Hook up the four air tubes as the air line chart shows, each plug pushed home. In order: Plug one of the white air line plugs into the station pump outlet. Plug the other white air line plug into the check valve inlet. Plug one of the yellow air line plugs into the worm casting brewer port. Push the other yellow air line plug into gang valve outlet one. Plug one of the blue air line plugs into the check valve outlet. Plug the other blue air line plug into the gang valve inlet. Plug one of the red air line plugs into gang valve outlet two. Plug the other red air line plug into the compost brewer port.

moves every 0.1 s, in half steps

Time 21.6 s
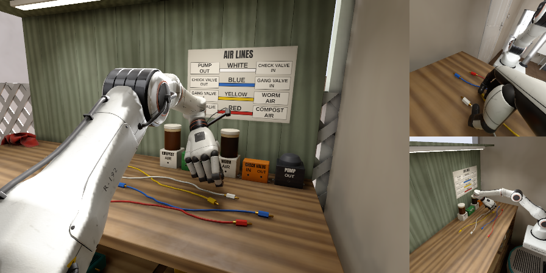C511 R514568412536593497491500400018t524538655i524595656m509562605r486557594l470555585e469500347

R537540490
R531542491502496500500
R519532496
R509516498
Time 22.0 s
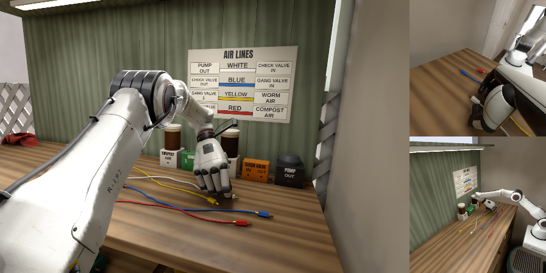C511 R520577411536593497493500400018t524538655i524595656m509562605r486557594l470555585e471501347

R502506499
hold
hold
hold
hold
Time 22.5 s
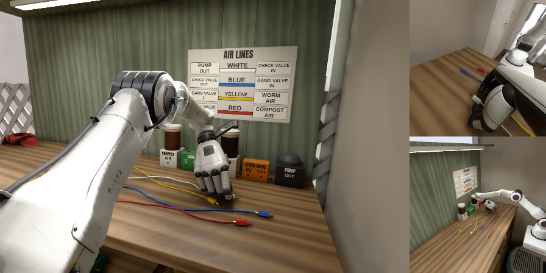C511 R521578411536593498493500400018t524538655i524595656m509562605r486557594l470555585e472501347

R499502498
R499506498
R499508498
R500508498
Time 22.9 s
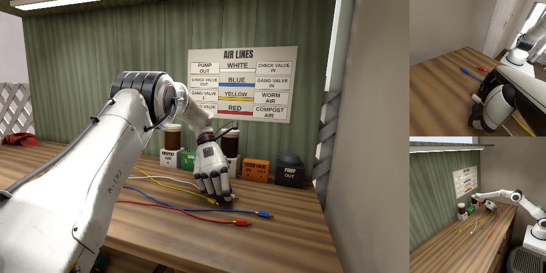C511 R520579411536593498493500400018t524538655i524595656m509562605r486557594l470555585e471501348

R500508498
R501508496
R500498498
Ri500500501
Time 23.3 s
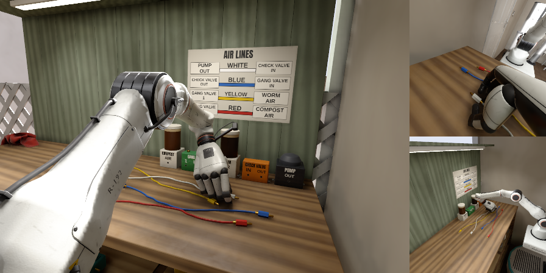C511 R520580411535593498493500400018t524538654i524594656m509562605r486557594l470555585e472501348

hold
hold
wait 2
Rt500504500i500496500
R501498496t500505500i500495500
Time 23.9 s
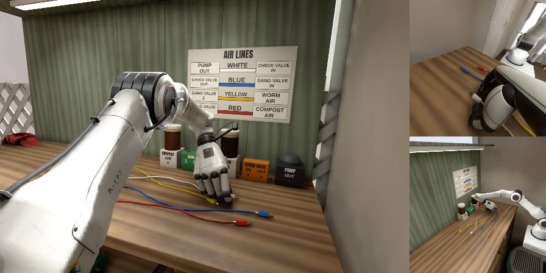C511 R520580411536593498493500400016t524540655i524593657m509562605r486557594l470555585e472501348

hold
Ri500495500
Rt500502500i500495500
Ri501495500
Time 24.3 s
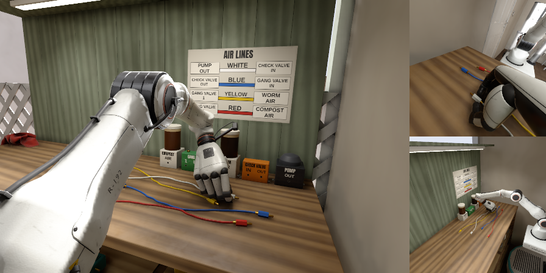C511 R520580411536593498493500400009t524544655i525587657m509562605r486557594l470555585e472501348

Rt500503500i501495500
Rt500503500i501495500
Rt500504500i500495500
Rt500504500i500495500
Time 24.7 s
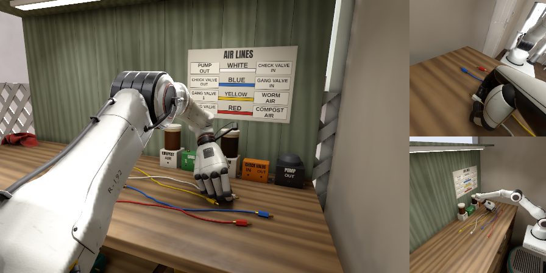C511 R520579411536593498493500400004t524547655i526582657m509562605r486557594l470555585e472501348

Rt501505497i501494496m500500499r500500499l500501499
Rt502514493i503486491m500500496r500500496l501501497
R500498498t501511494i502489493m500499495l501501496
Rt501510496i502490496m500500495r500500496
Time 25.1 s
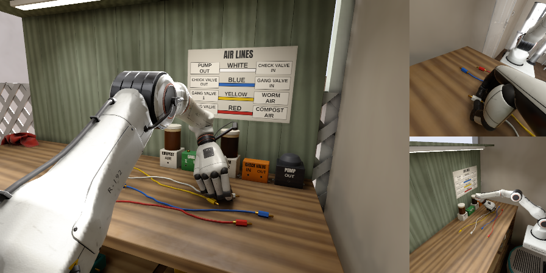C511 R520579411536593498493500400000t524550653i526579655m509561601r486557590l470556581e471501348

Rt501510496m500500495r500500496l500500496
R500498498m500500495r500500496
R500498498m500500496r500501496l501501497
Rt501509496i501491495m500500496r500501496l501501497
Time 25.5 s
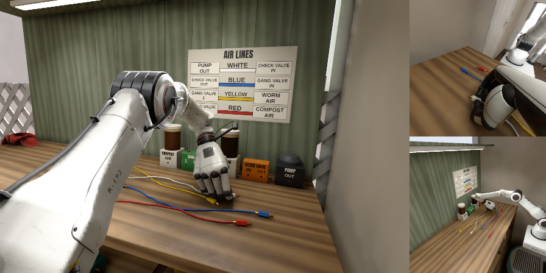C511 R520579411536593498493500400000t524550654i527578656m510561595r486558586l470557577e471501348

Rm500500496r500501496l501501497
Rm500501496r499501496l500501497
hold
Ri502492496m500502498r499501497l500501498
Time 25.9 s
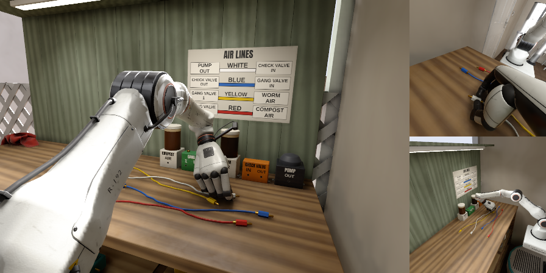C511 R520579411536593498493500400000t524550654i526578656m510562591r486558582l470558574e471501348

hold
Rm500501498r500502498l500501498
hold
hold
hold
